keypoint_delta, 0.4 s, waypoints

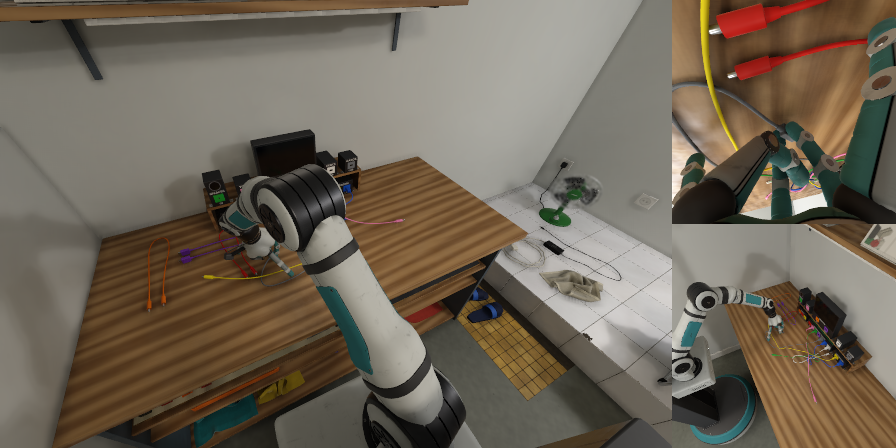R -231 710 604, 15 94 31, 40 -34 85, 18, tips 0 28 100, 111 -36 130, 8 5 147, -13 6 149, -110 -35 130. Base. Camera 735, 0 68 73, 100 0 0

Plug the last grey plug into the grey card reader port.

R500479500505495513494505488t500500499i500500500m483497492r516496494l499500499 B500500500
